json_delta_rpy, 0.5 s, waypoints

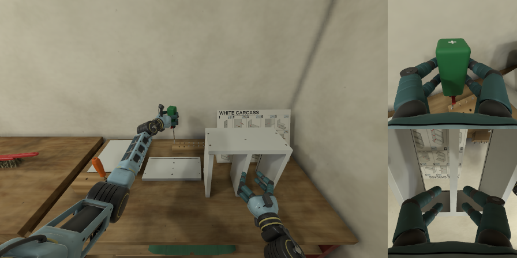R 530 -58 188, 94 35 2, -35 94 -1, 38, tips 19 -27 131, 19 27 131, -19 27 131, -19 -27 131. L 791 374 238, 98 -6 -18, -6 -100 -2, 34, tips 19 24 130, 19 -26 130, -19 -25 130, -19 25 131. Base. Head 18 33. Camera 137 28 629, 79 27 -55, 32 -95 0

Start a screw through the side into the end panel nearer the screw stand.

{"right": {"position": {"x": -1.6, "y": -1.0, "z": 0.8}, "thumb": {"thumb_x": 0.0, "thumb_y": -0.7, "thumb_z": 0.2}, "index": {"index_x": 0.0, "index_y": 0.1, "index_z": -0.1}, "middle": {"middle_x": 0.0, "middle_y": 1.0, "middle_z": -0.2}, "ring": {"ring_x": 0.0, "ring_y": -0.9, "ring_z": 0.1}}, "left": {"position": {"x": 0.9, "y": 2.2, "z": -24.9}, "rotation": {"roll": -0.4, "pitch": 0.1, "yaw": 0.4}, "grip": 0.17, "thumb": {"thumb_x": -0.7, "thumb_y": -41.1, "thumb_z": -25.0}, "index": {"index_x": -2.0, "index_y": 56.0, "index_z": -46.0}, "middle": {"middle_x": 0.0, "middle_y": 55.1, "middle_z": -46.0}, "ring": {"ring_x": 0.0, "ring_y": -54.9, "ring_z": -47.0}}, "base": {"forward": -0.1, "left": 0.0, "turn_left": 0.0}}
